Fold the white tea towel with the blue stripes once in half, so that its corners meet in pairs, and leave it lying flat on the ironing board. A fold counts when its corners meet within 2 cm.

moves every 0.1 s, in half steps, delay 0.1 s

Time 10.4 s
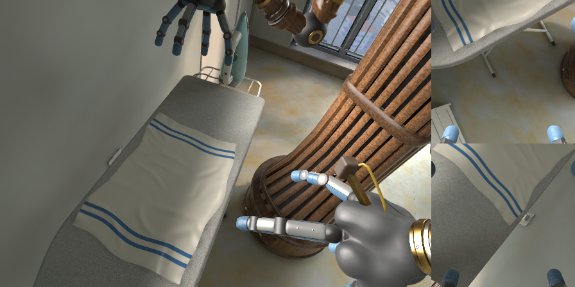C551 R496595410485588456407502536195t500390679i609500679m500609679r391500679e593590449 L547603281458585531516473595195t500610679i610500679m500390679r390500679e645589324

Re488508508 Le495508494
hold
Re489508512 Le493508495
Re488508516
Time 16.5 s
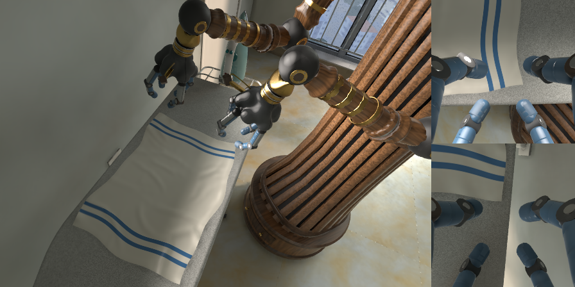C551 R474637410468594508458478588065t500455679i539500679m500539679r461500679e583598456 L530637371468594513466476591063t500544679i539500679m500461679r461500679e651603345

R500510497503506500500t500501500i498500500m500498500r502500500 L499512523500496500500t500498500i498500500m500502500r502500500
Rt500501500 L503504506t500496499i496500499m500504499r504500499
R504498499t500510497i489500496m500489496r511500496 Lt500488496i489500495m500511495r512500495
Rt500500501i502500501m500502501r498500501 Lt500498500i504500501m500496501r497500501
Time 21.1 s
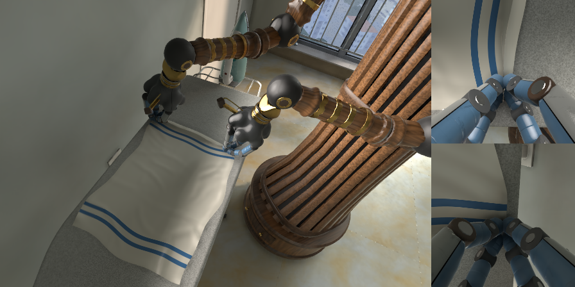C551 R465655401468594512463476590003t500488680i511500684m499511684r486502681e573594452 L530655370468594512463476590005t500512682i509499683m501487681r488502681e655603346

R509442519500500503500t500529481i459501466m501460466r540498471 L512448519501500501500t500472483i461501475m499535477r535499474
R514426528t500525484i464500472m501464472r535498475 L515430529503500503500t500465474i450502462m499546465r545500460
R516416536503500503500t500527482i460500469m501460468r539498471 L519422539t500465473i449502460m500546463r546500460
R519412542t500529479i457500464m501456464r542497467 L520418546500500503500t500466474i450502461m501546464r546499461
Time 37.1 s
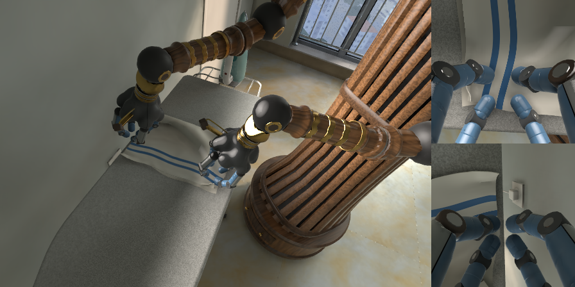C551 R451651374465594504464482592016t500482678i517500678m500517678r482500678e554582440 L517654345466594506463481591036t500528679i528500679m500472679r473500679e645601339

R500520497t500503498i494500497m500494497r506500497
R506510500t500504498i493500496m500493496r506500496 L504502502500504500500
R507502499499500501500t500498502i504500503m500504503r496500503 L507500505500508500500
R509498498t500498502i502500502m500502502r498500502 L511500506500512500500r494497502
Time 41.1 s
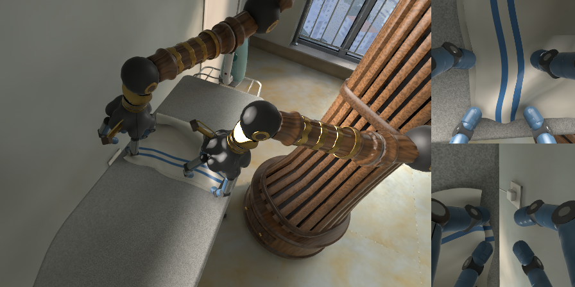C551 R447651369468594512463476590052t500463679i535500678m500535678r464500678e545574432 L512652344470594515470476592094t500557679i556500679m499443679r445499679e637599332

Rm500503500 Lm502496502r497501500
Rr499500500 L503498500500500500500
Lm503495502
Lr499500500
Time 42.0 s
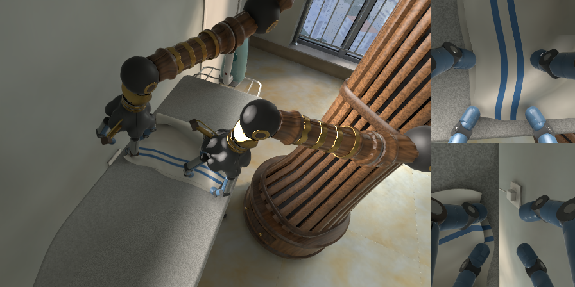C551 R447650369468594512463476590060t500460679i540500679m500540679r460500679e545574432 L512652344470594514470477593096t500557679i556500679m501441680r443500679e637599332

R506446497 L501446499m499502499
R509434495 L500432494
R513424488 L498422489m499503499
R517422483 L497418484
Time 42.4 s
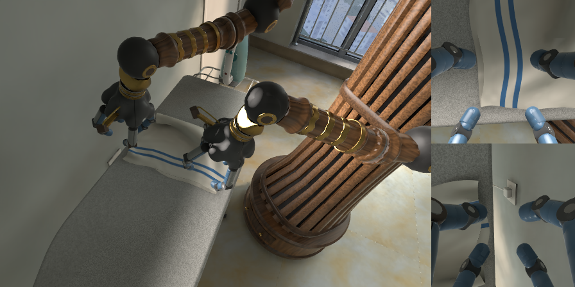C551 R448637368468594512463476590060t500460679i540500679m500540679r460500679e545574433 L512639343470594513470477593095t500557679i556500679m501442679r443500679e635599332

R518428476e485482489 L494422478
R523436472e485482486 L493430474
R526446469e490484482 L493440471
R526460472500500500500 L493452474
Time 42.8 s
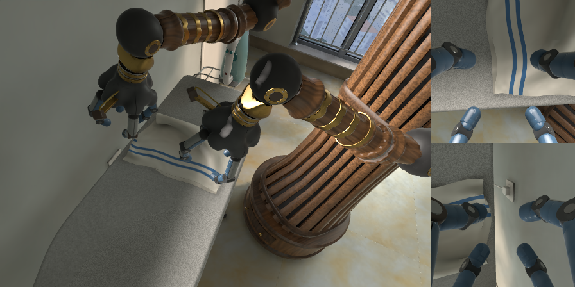C551 R452622363468594512463476590060t500460679i540500679m500540679r460500679e544572432 L510622338469594514470477593094t500557679i556500679m500443679r443500679e629596327

R515478484 L497474484
hold
L501498501
hold
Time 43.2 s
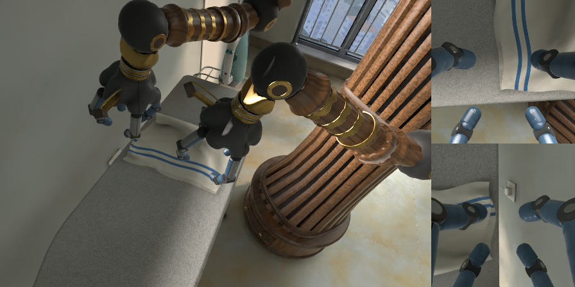C551 R454618360468594512463476590060t500460679i540500679m500540679r460500679e543571430 L509618335470594514470477593094t500557679i557500679m500443679r443500679e626594324

hold
R503516516
R505536533
R506550543
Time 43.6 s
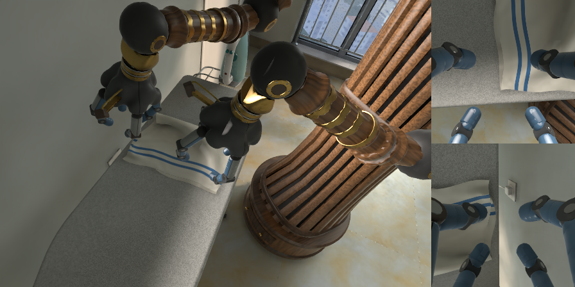C551 R454621362468594512463476590060t500460679i540500679m500540679r460500679e544572431 L509618335470594514470477593094t500557679i557500679m500443679r443500679e626594324

R504558547
R505564544
R505566539
R504564531e512512516
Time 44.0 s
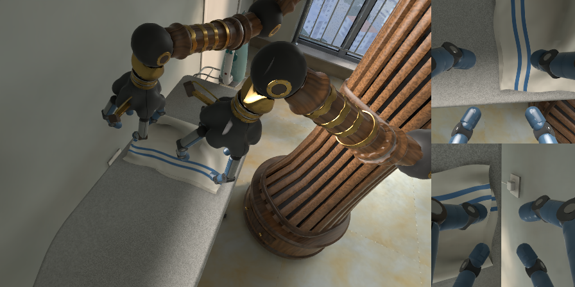C551 R455635371468594512463476590060t500460679i540500679m500540679r460500679e550579437 L509618335470594514470477593094t500557679i557500679m500443679r443500679e626594324

R504560523
R504552513
R504546507
R503536503
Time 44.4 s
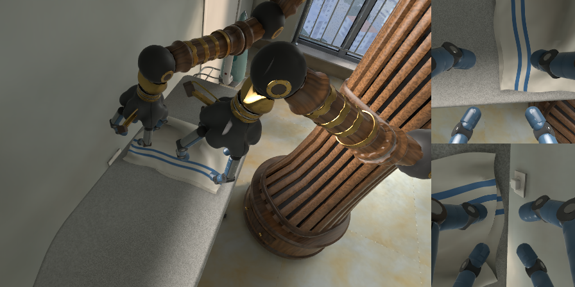C551 R455648376468594512463476590060t500460679i540500679m500540679r460500679e553582440 L509618335470594514470477593094t500557679i557500679m500443679r443500679e626594324

R503526500
R503514500
R503506500
R503502503
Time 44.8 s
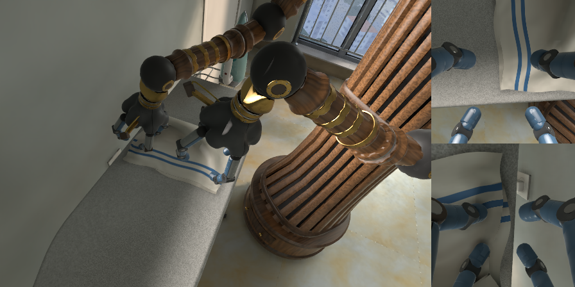C551 R455653376468594512463476590060t500460679i540500679m500540679r461500679e554582439 L509618335470594514470477593094t500557679i557500679m500443679r443500679e626594324

R503502506
R504502510
R502500514
R503500516
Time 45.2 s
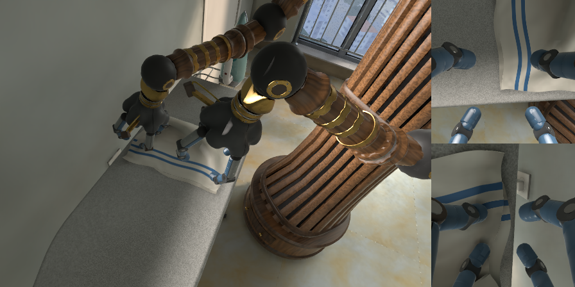C551 R455654377468594512463476590059t500461679i540500679m500540679r461500679e555583440 L509618335470594514470477593094t500557679i557500679m500443679r443500679e626594324

R502500514r498500500
R504500510
R503498506
R503482500
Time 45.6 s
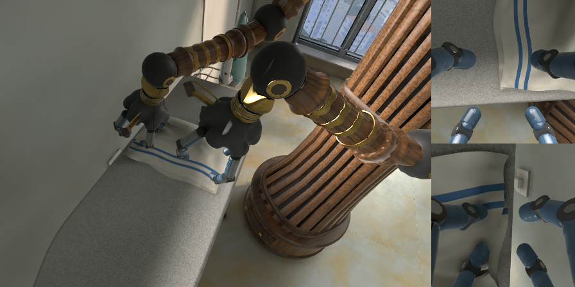C551 R455653379468594512463476590060t500461679i540500679m500540679r461500679e556584441 L509618335470594514470477593094t500557679i557500679m500443679r443500679e626594324

R501462499
R502442493
R502426485r501500500e473480494
R500414470
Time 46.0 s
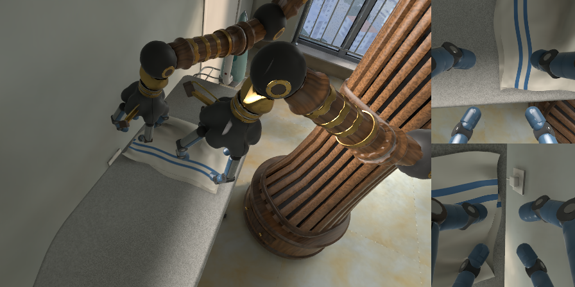C551 R455644378468594512463476590060t500460679i540500679m500540679r460500679e555583441 L509618335470594514470477593094t500557679i557500679m500443679r443500679e626594324

R498412459
R499420450
R499430445
R499442442
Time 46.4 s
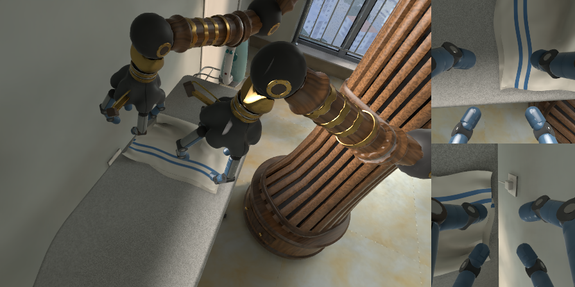C551 R455626369468594512463476590060t500460679i540500679m500540679r461500679e549578437 L509618335470594514470477593094t500557679i557500679m500443679r443500679e626594324

R499454448
R502474469
hold
hold
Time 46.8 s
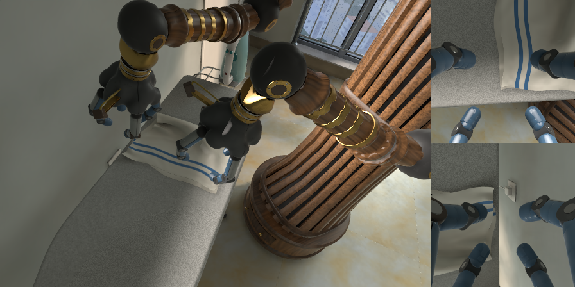C551 R454619359468594512463476590060t500460679i540500679m500540679r461500679e544571430 L509618335470594514470477593094t500557679i557500679m500443679r443500679e626594325

hold
R501498501
hold
hold
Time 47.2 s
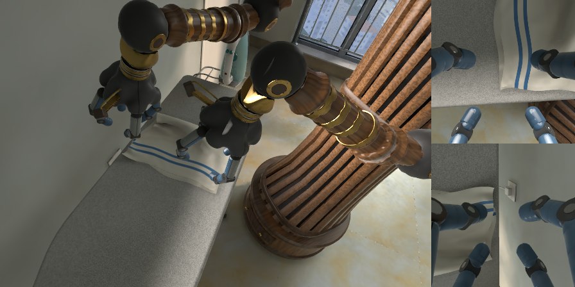C551 R454619360468594512463476590060t500460679i540500679m500540679r461500679e544571430 L509618335470594514470477593094t500557679i557500679m500443679r443500679e626594325

hold
hold
hold
hold
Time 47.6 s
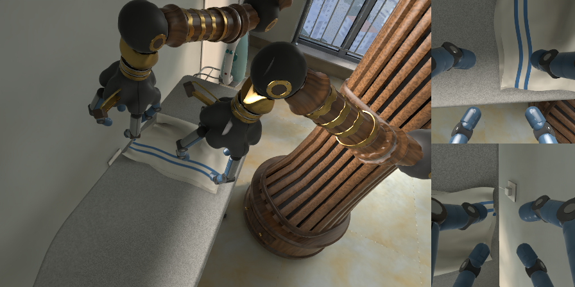C551 R454619360468594512463476590060t500460679i540500679m500540679r461500679e544571430 L509618335470594514470477593094t500557679i557500679m500443679r443500679e626594324

hold
hold
hold
hold
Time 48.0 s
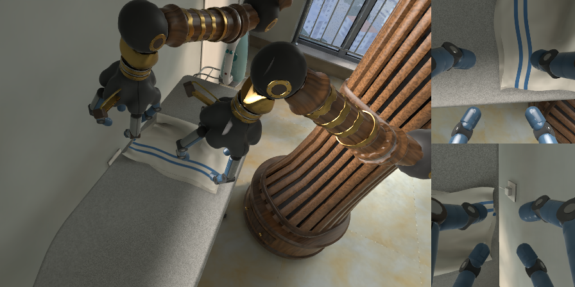C551 R454619360468594512463476590060t500460679i540500679m500540679r461500679e544571430 L509618335470594514470477593094t500557679i557500679m500443679r443500679e626594324

done
